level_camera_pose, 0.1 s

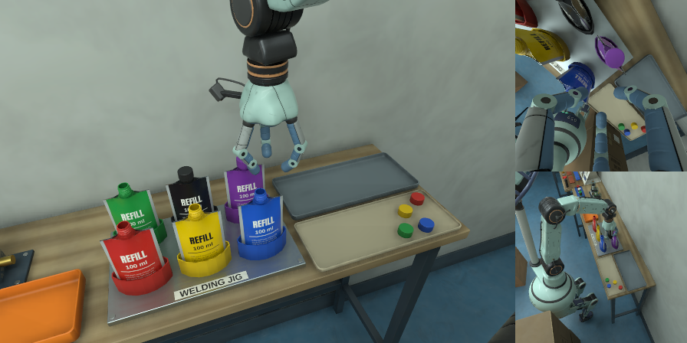R 6 340 477, -1 100 0, 81 1 59, 44, tips 0 -30 146, 26 15 147, -26 15 147. Camera 523, -3 61 79, 100 4 0
R502585369499600500581501559044t500500500i500500500m500500500

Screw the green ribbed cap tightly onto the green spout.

R514590368500600500558500581045t500499500
